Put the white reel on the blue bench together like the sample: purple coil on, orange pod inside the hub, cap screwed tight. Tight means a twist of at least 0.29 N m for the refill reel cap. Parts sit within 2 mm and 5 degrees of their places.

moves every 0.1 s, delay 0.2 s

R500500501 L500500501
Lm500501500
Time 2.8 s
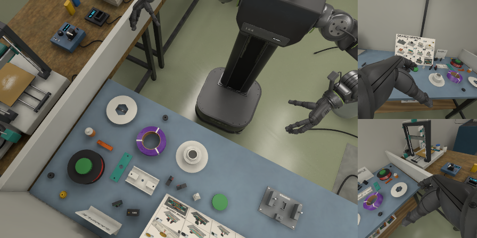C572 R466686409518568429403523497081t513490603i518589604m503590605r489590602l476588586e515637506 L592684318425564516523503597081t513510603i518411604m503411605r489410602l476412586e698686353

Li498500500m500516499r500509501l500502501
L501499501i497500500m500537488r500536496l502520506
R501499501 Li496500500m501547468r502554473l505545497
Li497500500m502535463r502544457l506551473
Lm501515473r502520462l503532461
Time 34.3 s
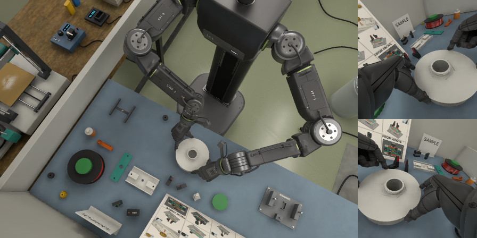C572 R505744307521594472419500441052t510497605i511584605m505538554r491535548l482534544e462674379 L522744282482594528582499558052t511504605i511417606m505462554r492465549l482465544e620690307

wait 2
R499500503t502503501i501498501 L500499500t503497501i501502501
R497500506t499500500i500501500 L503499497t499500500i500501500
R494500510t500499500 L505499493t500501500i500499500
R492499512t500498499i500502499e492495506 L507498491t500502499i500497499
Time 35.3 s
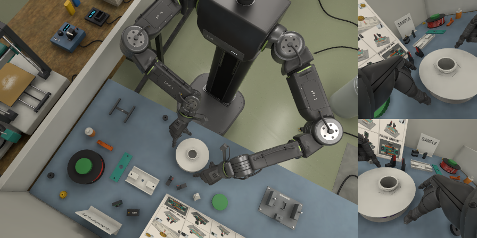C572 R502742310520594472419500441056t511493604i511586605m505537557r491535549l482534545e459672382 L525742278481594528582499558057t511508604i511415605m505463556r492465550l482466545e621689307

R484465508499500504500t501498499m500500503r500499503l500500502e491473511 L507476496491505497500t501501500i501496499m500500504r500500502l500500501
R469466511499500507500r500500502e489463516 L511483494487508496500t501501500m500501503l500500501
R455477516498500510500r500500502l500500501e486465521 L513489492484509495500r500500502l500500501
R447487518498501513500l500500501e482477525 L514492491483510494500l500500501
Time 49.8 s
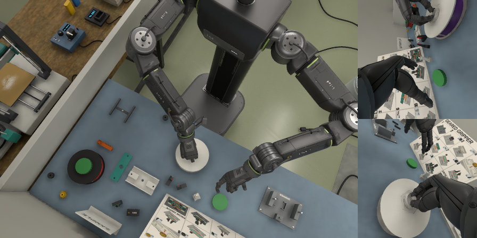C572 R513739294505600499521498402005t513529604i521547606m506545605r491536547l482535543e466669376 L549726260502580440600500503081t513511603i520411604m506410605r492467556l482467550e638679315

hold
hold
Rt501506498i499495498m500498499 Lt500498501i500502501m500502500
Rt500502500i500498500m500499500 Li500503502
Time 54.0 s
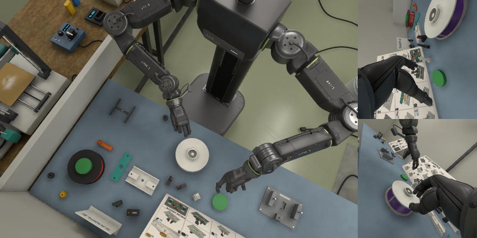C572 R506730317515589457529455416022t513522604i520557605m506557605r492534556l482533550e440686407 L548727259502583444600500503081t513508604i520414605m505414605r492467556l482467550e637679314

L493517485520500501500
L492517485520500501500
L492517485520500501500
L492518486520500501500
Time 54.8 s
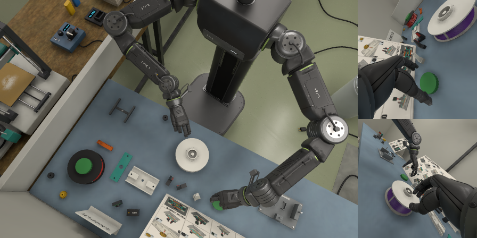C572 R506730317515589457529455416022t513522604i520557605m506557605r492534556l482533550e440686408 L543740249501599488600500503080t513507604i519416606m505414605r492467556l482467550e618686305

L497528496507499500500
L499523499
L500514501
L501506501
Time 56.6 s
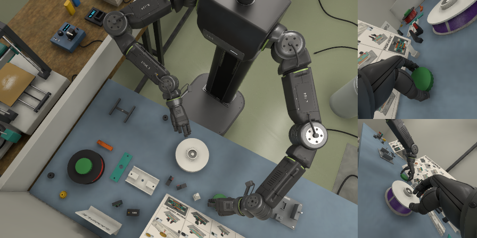C572 R506730317515589457529455416022t513522604i520557605m506557605r492534556l482533550e440686408 L542752247500600500600500504065t513498604i520414605m505425605r492467556l482467550e608691304

Lt501476497i499510502m500512498
Li499508501m500517498r500500498l501500498
Lm500518498r500500498l501499498
Lr500500498
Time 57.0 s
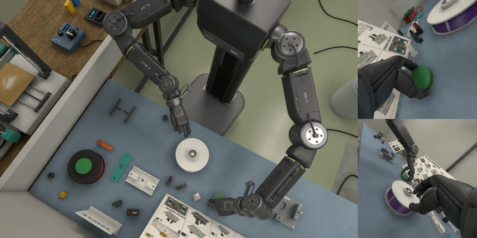C572 R506730317515589457529455416022t513522604i520557605m506557605r492534556l482533550e440686408 L542752247500600500600500504057t513491605i520420607m505423605r492467553l482467548e608691304

Lt500478497i500506501r500500498l500500498
hold
Lm500516498r500500498l500500498
Rt500498500i500502500m500502500 L500492502
R500501502 L500481502
R500502502 L500467503r500499498l500499499
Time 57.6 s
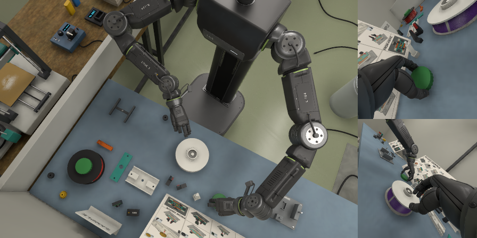C572 R506730317515589457529455416023t513522604i520557605m506557605r492534556l482533550e440686408 L542752247500600500600500504057t513492605i520421607m505424605r492467550l482467545e609691304

R500503502 L499457505500499500500
R500504501 L494455512500497500500
R500504501 L488461521500493500500
R500505502 L482472531500489500500r499499499l500499499e516485502
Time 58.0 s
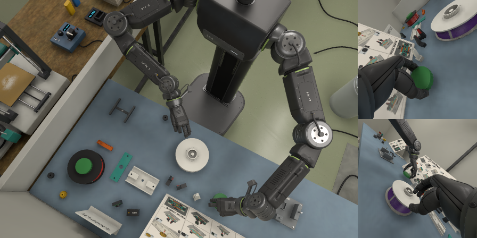C572 R506731317515589457529455416026t513520604i520559605m506559605r492534556l482533550e441687408 L542741248500600499600500504057t513492605i520421607m505424605r492466548l482466543e613686304

R500505502 L478483539501486500500e515488503
R499505502 L476492543501485501500e511490502
R500505501 L475497545501484501500
R500505501 L474499545500484501500
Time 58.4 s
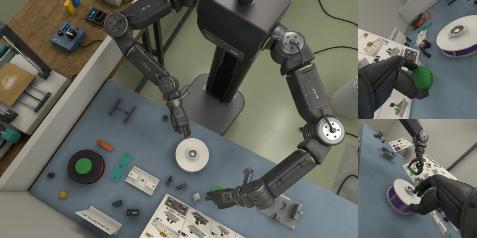C572 R506733317515589457529455416026t513520604i520559605m506559605r492534556l482533550e441688408 L536732258501600499598499518057t513492605i520421607m505424605r491465547l482465543e618681305

R500505501 L474498545500484501500
R500505502 L474499545500484501500
R500505502 L474499546501484501500
R500504502 L474499545501484500500
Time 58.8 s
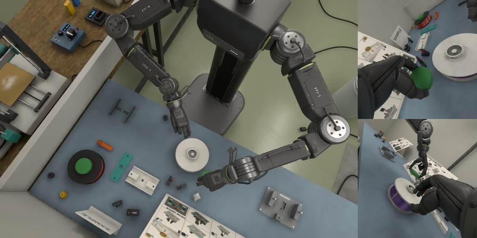C572 R506735316515589457529455416026t513520604i520559605m506559605r492534556l482533550e441690408 L527732273500600499593500536057t513492605i520421607m505424605r491465547l482465543e619681305

R500503501 L474499545501484500500
R500502501 L477502540500486500500
R500502501 L482508531500489501500
L489511520500493500500
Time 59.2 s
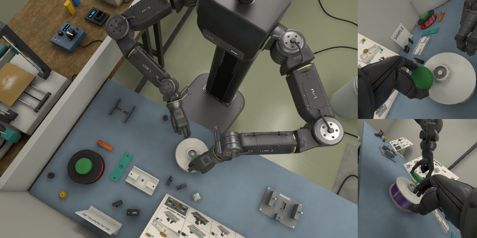C572 R506736317515589457529455416026t513520604i520559605m506559605r492534556l482533550e441691408 L517732288500600500585500553057t513492605i520421607m505424605r491465547l482465543e612683303

L495508511
hold
L500500502
hold
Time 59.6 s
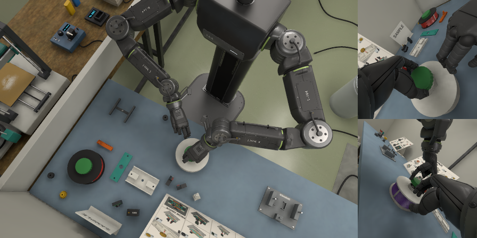C572 R506737317515589457529455416026t513520604i520559605m506559605r492534556l482533550e442692408 L513735294500600500580500560057t513492605i520421607m505424605r491465547l482465543e608685302

Lt499478497r500499500
hold
hold
hold
hold
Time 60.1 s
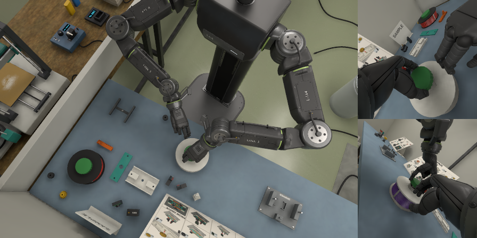C572 R506737317515589457529455416026t513520604i520559605m506559605r492534556l482533550e442691408 L513735294500600500580500560057t512492605i520421607m505424605r491464547l482465543e608685302

L501500501
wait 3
R502503497 L502503501e500499500
R504507493 L503506501e501499500
R505510489 L503508501
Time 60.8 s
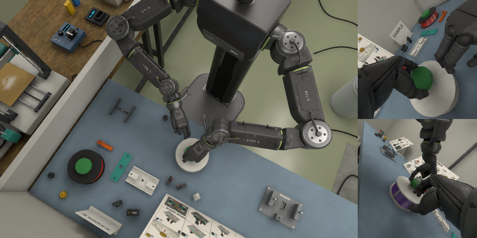C572 R506737317515589457529455416026t513520604i520559605m506559605r492534556l482533550e442691408 L514735294500600500580500560057t512492605i520421607m505424605r491464547l482465543e608685302

R505510488 L502506501
R505510489e508504488 L501505501
R504509492 L500504501500502500500
R503508496 L500503502500514500500t501478497i499505501
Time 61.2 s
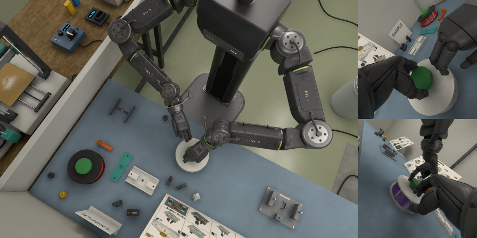C572 R507740313515589457529455416026t513520604i520559605m506559605r492534556l482533550e444694405 L514738294500600500580500560057t512492605i520421607m505424605r491464547l482465543e608685302

R501507499 L501502502500528500500
R500505500 L501502502500539500500
R500505501 L500501501500543500500
L500501501500544500500
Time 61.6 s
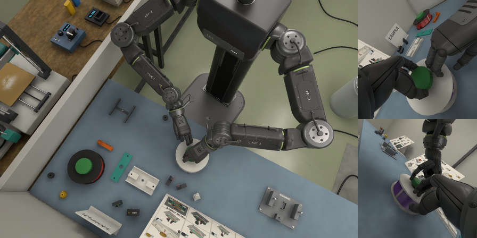C572 R508743311515589457529454416026t513520604i520559605m506559605r492534556l482533550e446695403 L514738294500600500590500543057t512492604i520420607m504424605r491464547l482465543e611684303

Rm499501501 L500501501501541501500
L500501502501529501500
L500501502501516501500
hold
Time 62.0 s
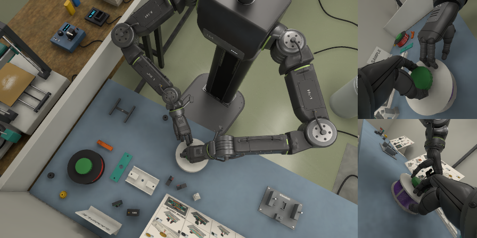C572 R508743311515589456529454416027t513520604i520559605m505560605r492534556l482533550e446696403 L514738294500600499600500495057t512492604i520420607m504424605r491464547l482465543e610683303

Rm500500501
hold
hold
Rm500499501 Lt501489499i499503500m501508499
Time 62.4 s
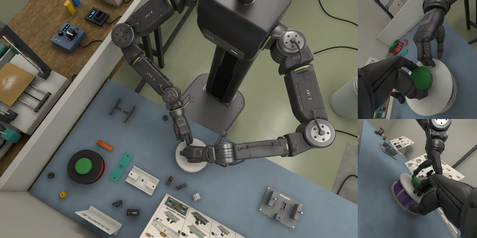C572 R508743311515589456529454416027t513520604i520559605m505560605r492534556l482533550e446696403 L514738294499600500599501486057t511492604i520420607m504424605r491464547l482465543e609683302

Rm500499502 L500501503500501499500t500499500i500501500m500501500
Lt500501500i500499500m500499500
L500499502500500499500t500501500i500498500m500499500
L499491501t501501500m500498500
L497482500500499501500t501502500m500498500
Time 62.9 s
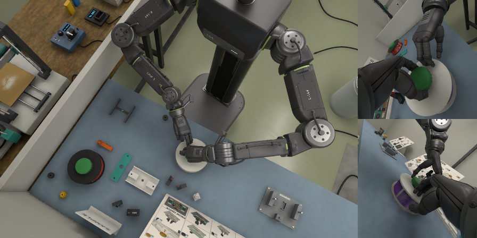C572 R508743311515589456529454416027t513520604i520559605m505560605r492534556l482533550e446696403 L514738294500600500599500486062t511495604i519419607m504422605r491464547l482465543e609683302

L496480500500497505500t501510500i500497499m501495500r500500502l500501503
L497484500500494510500t501511500i501495499m501496500r500501503
L498489499500490514500t501507500i501494498m501498500r500502506l501502505
L498492499500489516500t501501500i501494498l500501503
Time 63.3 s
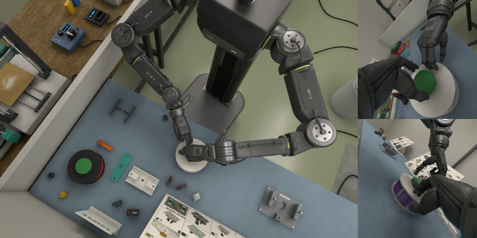C572 R508743311515589456529454416027t513520604i520559605m505560605r492534556l482533550e446696403 L513733294495600500599505489073t512503604i519417606m504417605r491465549l482465545e611682303

Rm500498501 L498494500500488517500i500497499r500500503l500500502
L498494500499488518500i499500500r500500502l500500501
L498494501499488518500i500502501r500500502l500500501
L498494501500488518500i500504501
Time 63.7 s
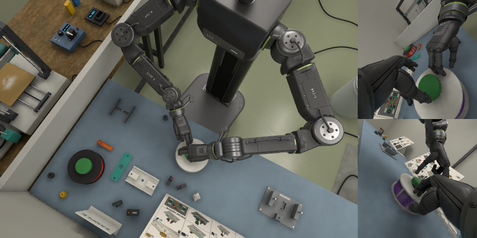C572 R508743311515589456529454416027t513520604i520559605m505559605r492534556l482533550e446696403 L512730294476597497597524503077t513504605i520412605m505417605r491466553l482466548e618684305

L498495501500489517500i500504500l500500501
L498497501500490515500i500503500r500500501l501500501
L498503501500493510500i500501500
L499509500
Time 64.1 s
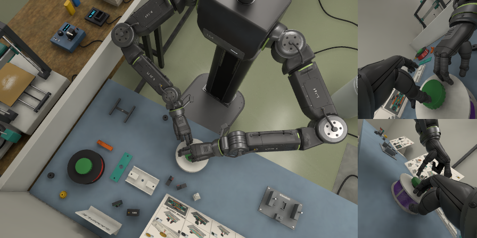C572 R508743311515589456529454416027t513520604i520559605m505559606r492534556l482533550e446696403 L510728294458590492589543515074t513504604i520417605m505417605r491466555l482467549e623688308

L498509493l500501501
L497505486e494495496
L493504482e489492493
Rm500498500 L488505481t496498500
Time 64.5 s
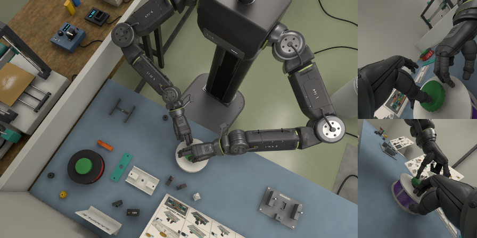C572 R508743311515589456529454416027t513520604i520559605m505560606r492534556l482533550e446696403 L510730292454589491587547519076t516505604i520417606m505417605r492466556l482467550e623690308

L482505485t495497501
L479505491499500501500t495494501
L477505498t496492502
L479505505t500491502
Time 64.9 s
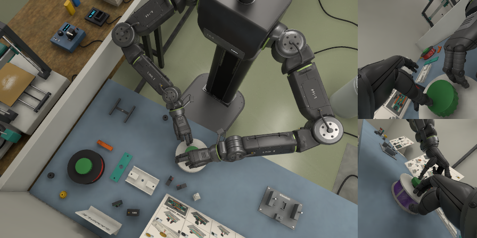C572 R509743311515589456529454416027t513520604i520559605m505559605r492534556l482533550e446696403 L505730287455589491587546518079t511509603i520417606m505417605r492466556l482468550e617688306

L482504512
Rm500498500 L487504517t504494501
L493504520t505495501
L499503522t507497501
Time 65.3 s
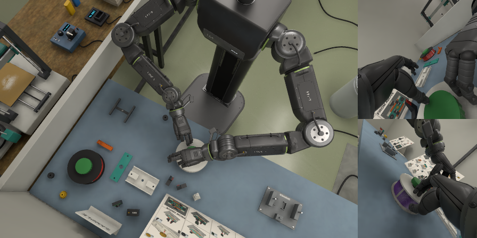C572 R508743311515589456529454416027t513520604i520559605m505559605r492534556l482533550e446696403 L499730290455589490587546518073t507503604i520417606m505417605r492466556l482468550e613692305

L506503520
L512503518t508501500
L517503512t507504500
Rm500498501 L520502507t506507499
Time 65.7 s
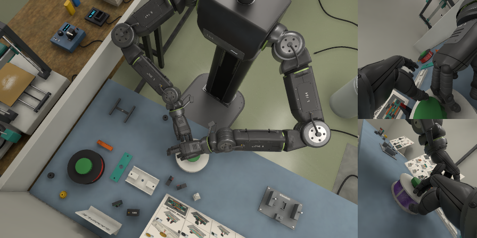C572 R508743311515589456529454416027t513520604i520559605m505559605r492534556l482533550e446696403 L500731297454588490587547518067t511497605i520417606m505417605r492466556l482468550e615696307

L521499499t504509499
L520496493t502511498
Rm500497501 L516499486t500510498
L511503483t498508498
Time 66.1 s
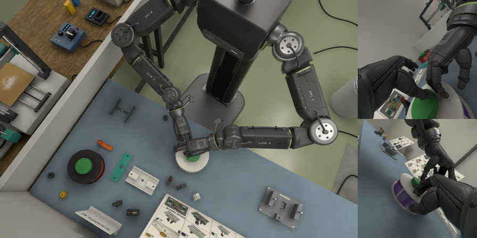C572 R508743311515589456529454416027t513520604i520559605m505560605r492534556l482533550e446696403 L507730297454588490586547518071t517501605i520417606m505417605r492466556l482468550e621694309

L504505480t497501500
L498505479t494500500
Rm500497500 L491505480t492500500
L485505483t491499500
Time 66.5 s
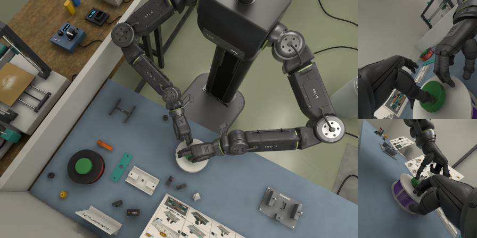C572 R508743311515589456529454416027t513520604i520559605m505560606r492534556l482533550e446696403 L510730292454588490586547518076t519506604i520417606m505417605r492466556l482468550e623691309

L480505489t491498500
L478505495t493495501
Rm500497500 L478505502t495494501
L480505509t498494501
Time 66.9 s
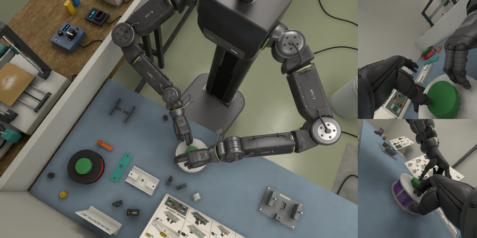C572 R508743311515589456529454416027t513520604i520559605m505559605r492534556l482533550e446696403 L504730287455589491587546519078t510508603i520417606m505417605r492466556l482468550e617690306

L485505515t501494501
L489504519t503494502
L496504521t506495502
L502504521t508497502
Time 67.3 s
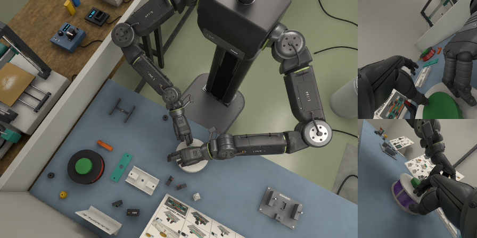C572 R508743311515589456529454416027t513520604i520559605m505559605r492534556l482533550e446696403 L499731291455589490587546518074t505503604i520417606m505417605r492466556l482468550e613694305

L509503519t510499501
L515503516t511501501
L519503510t511504500
Rm500497500 L521502504t508506499
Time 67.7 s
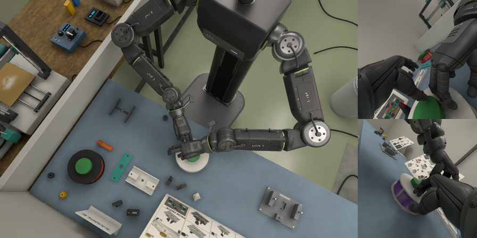C572 R508743311515589456529454416027t513520604i520559605m505559605r492534556l482533550e446696403 L501731297455588490587547518067t510497606i520417606m505417605r492466556l482468550e616697307

L520499496t507509498
L518497490t504511498
L513500484t501510498
L507504481t498507498
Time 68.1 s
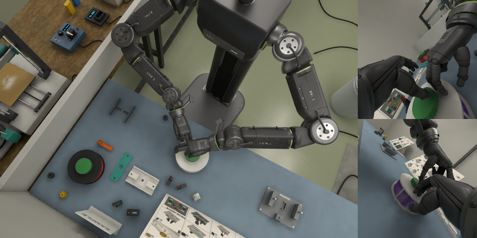C572 R508743311515589456529454416027t513520604i520559605m505559605r492534556l482533550e446696403 L508731297454588490586547518072t519502605i520417606m505417605r492466556l482468550e622694309

L500505480t496505499
L494505480t493505499e489491493
L487505482t491504499
L483506486t490502499
